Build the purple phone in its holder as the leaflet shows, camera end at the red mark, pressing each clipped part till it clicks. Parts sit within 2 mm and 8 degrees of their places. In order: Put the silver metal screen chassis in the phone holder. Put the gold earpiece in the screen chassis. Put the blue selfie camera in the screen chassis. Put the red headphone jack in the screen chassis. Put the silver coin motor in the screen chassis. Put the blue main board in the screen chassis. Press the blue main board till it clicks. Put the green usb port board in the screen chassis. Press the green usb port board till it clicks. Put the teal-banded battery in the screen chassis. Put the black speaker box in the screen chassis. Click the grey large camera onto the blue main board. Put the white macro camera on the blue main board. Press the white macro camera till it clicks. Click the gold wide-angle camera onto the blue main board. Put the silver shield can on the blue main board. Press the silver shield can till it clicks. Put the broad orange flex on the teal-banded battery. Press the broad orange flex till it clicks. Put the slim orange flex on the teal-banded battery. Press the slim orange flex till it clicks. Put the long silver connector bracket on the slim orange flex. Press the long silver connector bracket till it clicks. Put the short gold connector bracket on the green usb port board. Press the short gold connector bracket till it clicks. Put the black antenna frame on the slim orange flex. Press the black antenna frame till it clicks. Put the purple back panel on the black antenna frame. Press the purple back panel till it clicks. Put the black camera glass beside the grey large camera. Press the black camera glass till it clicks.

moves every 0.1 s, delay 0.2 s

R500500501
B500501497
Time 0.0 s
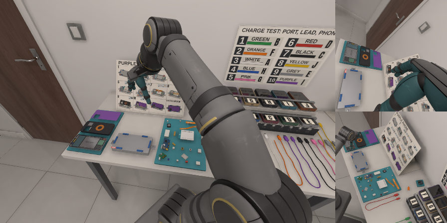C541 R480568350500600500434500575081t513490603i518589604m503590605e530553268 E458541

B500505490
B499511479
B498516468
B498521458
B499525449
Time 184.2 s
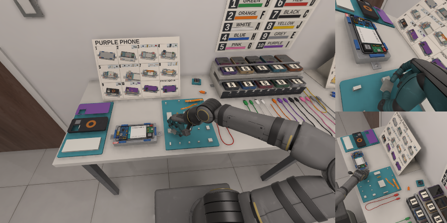C548 R501628338487598488444503583013t514521591i515556592m506537557e580559271 E495548

R431497504501523501500
R432499504501523501500
R433502503500523501500
R438503503500521501500
R446504503501518501500
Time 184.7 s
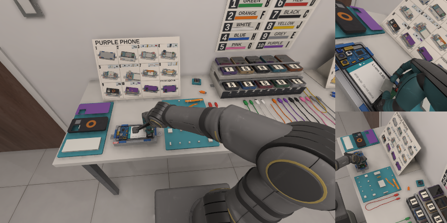C548 R474627340484598493474502596013t514521591i515556592m506537557e541545269 E495548

R458503503501514501500e450509494
R470503502501510501500
R483503502501506501500
R493504502
Rt499501500
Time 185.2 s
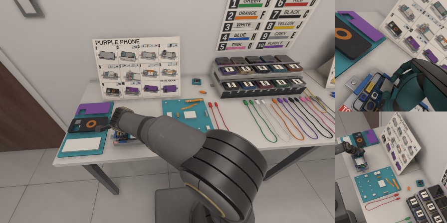C548 R456628340482598497494502600013t514521591i515556592m506537557e519548267 E495548

hold
Ri500496498
hold
hold
R502500501501500502500
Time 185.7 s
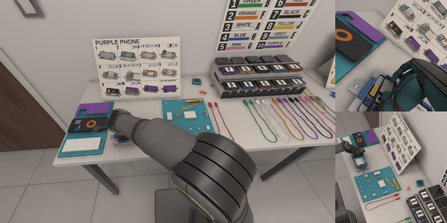C548 R455629341481598498495501600013t514521592i514555592m506537557e518548267 E495548

R503500501503500504500
R503501500
R502501500
hold
hold
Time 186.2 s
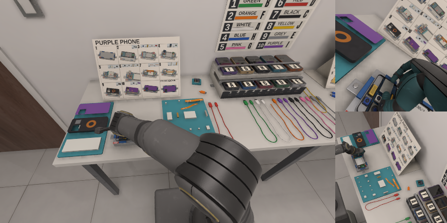C548 R455630341478598500495498600013t514521592i514555592m506537557e519548266 E495548

hold
Rt500501499i500498499
Rt499500500i500499500
Rt500499500i500501500
Rt500498500i500502500
Rt500497500i500503500
Rt500495500i499507500m500500503
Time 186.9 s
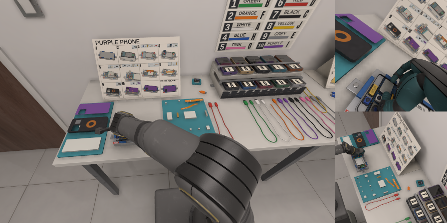C548 R455630341478598500495498600014t514520592i514556592m506537557e519548266 E495548

Rt500497499m500499504
Rm500500504
Ri500501500m500500503
hold
hold
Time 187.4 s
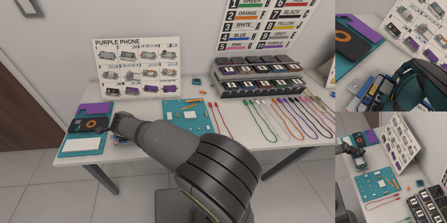C548 R455630341478598500495498600021t514516590i514563592m506537562e519548266 E495548

R501497501
R502495501
R504491501
R506490501
R507490501
R506493500
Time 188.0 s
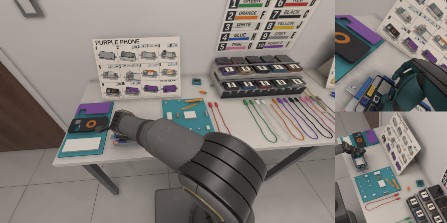C548 R457627341478598500495498600021t514516590i514563592m506537562e522547266 E495548

hold
hold
hold
R499501501499500500500t500503500i500497500
R498502501498500499500t501509500i501491500
R496503501497500498500t501508500i501495500
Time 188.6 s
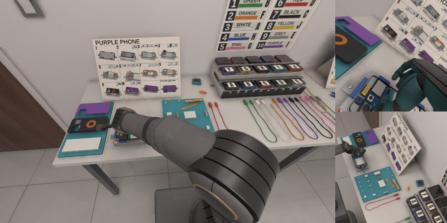C548 R458626341478598500495499600021t514516590i514563592m506537562e524547267 E495548

R495504501496500497500t501506499i501495498m500500499
R494505500496500497500t499497500i500498500m500500501
R495505500496499498500t500499500i500495500
R496504500t500500501
R499503501499500499500t500503500
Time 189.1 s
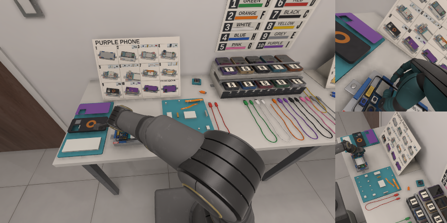C548 R455628341482598495495504600011t514522590i515555591m506537562e519548267 E495548

R500503500t500504500i500499500
R501504501t501504498i501496498m500500499
R501506501t501512494i502489494m500500497
R501507501t500501500i500500501m499500500
R501508500t501505498i501497499m500500499
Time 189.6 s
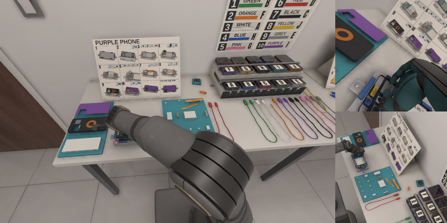C548 R455630341483598494495505600001t515528589i516547589m506537562e517549267 E495548

R501508500t500496502i499507503m500500502
Rt499495503i498508504m500500501
R501507500499500500500t499494504i498509505
Rt499493505i497510506
Rt499492506i497511507
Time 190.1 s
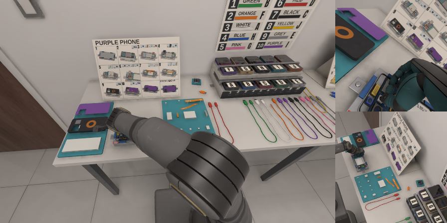C548 R454631341482598495495505600000t515532587i516546587m505537562e516549268 E495548

Rt499491506i497512507
Rt499491506i497513507
R501509501i497513506
R501511501t499491505i497513506
R502512501i497513506
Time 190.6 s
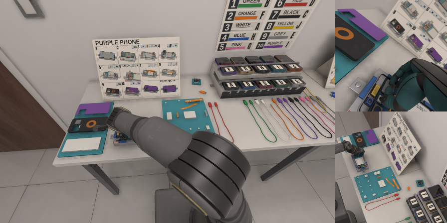C548 R454631341482598494495505600001t515529589i515549590m505537562e516549268 E495548

R502513500i497513506
R502514500t500494503i498508504
Rt500501500i500499501m500500499
Rt501506497i501494498m500500497
Rt501512495i502490496
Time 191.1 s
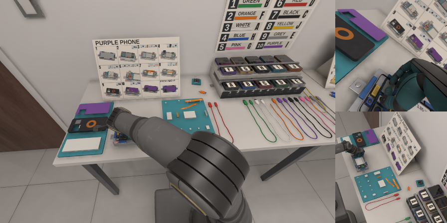C548 R454631341481598495495504600002t515528589i515549589m505537562e516549268 E495548

Rm500500497
R501511499t500508499i500495500m500500497
Rt500503501i499500502
Rt500501502i499502503m500500497
Rt500500503i499503504
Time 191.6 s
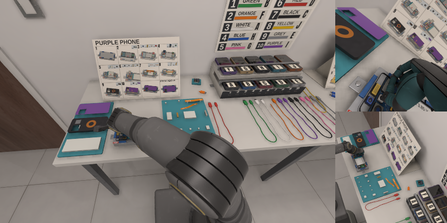C548 R454631341482598494495505600000t515533586i517543586m505537558e516549268 E495548

R501507500t500499503i499504504
R501501500t499496504i498507505m500500502
R501495501t499492505i498510505m500500502
R501489501t499490505i498511505m500500506
R506487503i498509503
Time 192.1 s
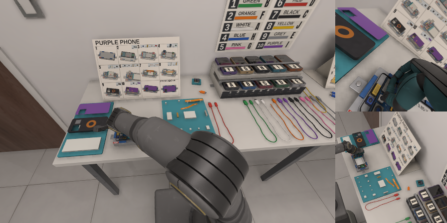C548 R454631341482598494495505600000t515533587i516545588m505537557e517549268 E495548

R514489507500499499500t500495501i499506501m500500504
R527492514t500497500i500503500
R539494521501499498500i500501500
R551494527501499498500
R558494531501498497500
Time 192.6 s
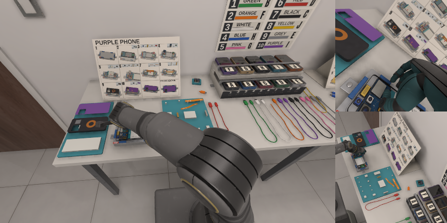C548 R461628345484599494494505600011t514523591i514557592m505537562e522549269 E495548

R562494534501498497500
R564496535501498496500
R565497535501498496500
R565499535501498496500
R565499535501498497500
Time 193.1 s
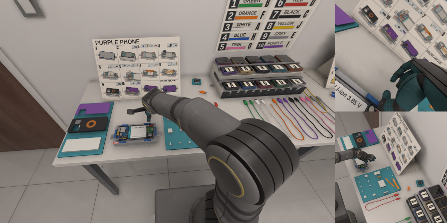C548 R490624360489599495491504600012t514522591i514557592m505537562e532546272 E495548

R565500535501498497500
R565501535502498496500
R565503535502498496500
R564505535502498496500
R564506534501498497500
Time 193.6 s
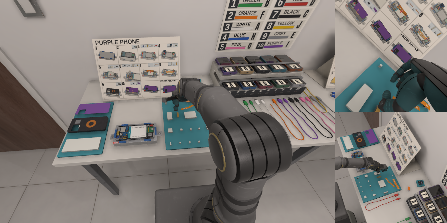C548 R519624376494600497489503599012t514522591i514557592m505537562e531547279 E495548

R562506533501498497500
R556507529502499497500
R546507525502499497500e506514529
R535506519e505512523
R524504513501499499500
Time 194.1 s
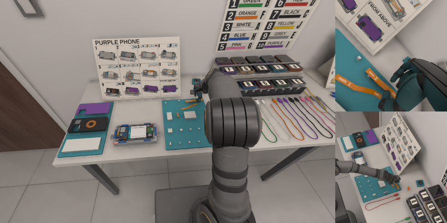C548 R545627390499600498486502599012t514522591i514557592m505537562e533553294 E495548

R513502506
hold
hold
hold
hold
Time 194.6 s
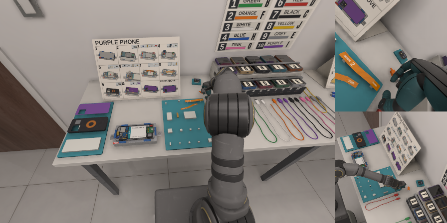C548 R551629393500600499485501599012t514522591i514557592m505537562e534556298 E495548

hold
hold
R500500500
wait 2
R499502500
R497504499
R495507498
R494509498
R495509499501500500500
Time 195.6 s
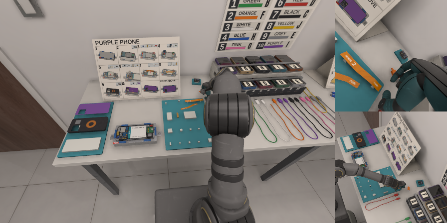C548 R550630393500600499485501599012t514522591i514557592m505537562e534555298 E495548

R496509500
R498507500
R500506500
hold
R501502500
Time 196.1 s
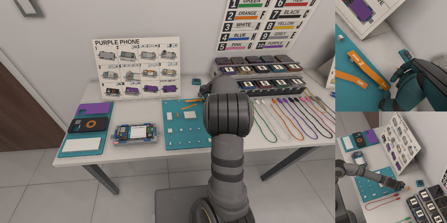C548 R549634392500600500485500599012t514522591i514557592m505537562e534556299 E495548

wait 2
R500500500
Rt500505500i500495500
hold
Ri501495500
Ri501495500
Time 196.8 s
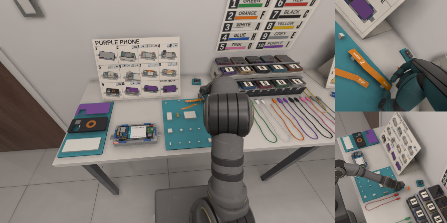C548 R549634392500600500485500599007t514526591i515553592m505537562e534556299 E495548

Ri501495500
Rt500501500i500495500
Rt500502500i500495500
Rt500500499i500498499m500500499
Rm500500498
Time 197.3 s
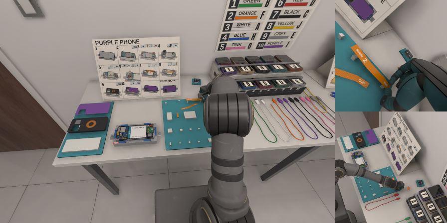C548 R549634392500600500485500599003t514527591i515548593m505537562e534556299 E495548

hold
Rm500500498
hold
hold
R500495500
R500491500
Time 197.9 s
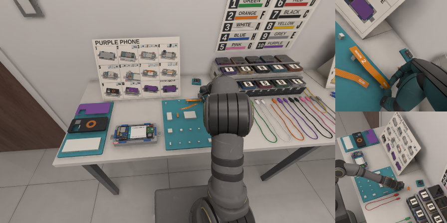C548 R549634392500600500485500599003t514526591i515547592m506537560e534556299 E495548

R500488500t500502499i500498499
R499489499
R492490494
R483491487500500499500
R469491477
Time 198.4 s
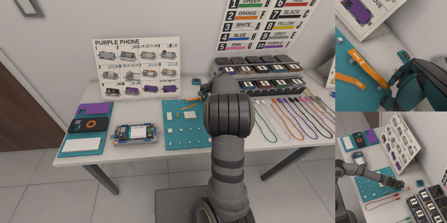C548 R548630392499600500486500599003t514527590i515547592m506537559e533554297 E495548

R459491469500499498500
R449491463
R445491460499500499500
R442493458499500499500
R441495457499500498500
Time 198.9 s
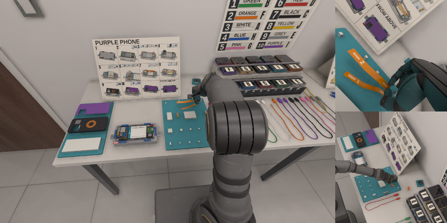C548 R529626378502600500485500599003t514527590i515547592m506537559e532548281 E495548

R441498457
R441499457
R442501458500500499500
R443502458500500498500
R448504462
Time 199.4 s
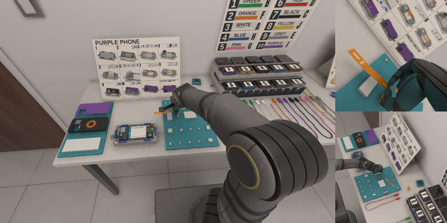C548 R505625360504600500485501599003t514527590i515547592m506537559e540545269 E495548

R455505467500500499500
R465505474
R474506481
R485508489499500500500
R494510496
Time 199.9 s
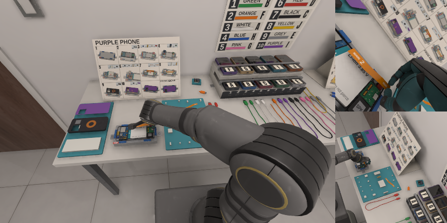C548 R485627345506600501485500599003t514527590i515547592m506537559e537545268 E495548

R499508499
hold
hold
hold
R501499501500499500500
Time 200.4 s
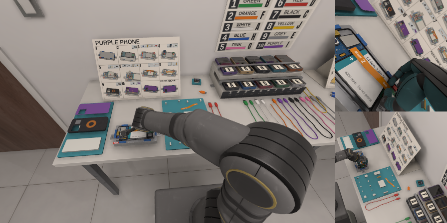C548 R482630342506600500484501599003t514527590i515547592m506537559e535545269 E495548

R501499502500498500500
hold
hold
hold
hold
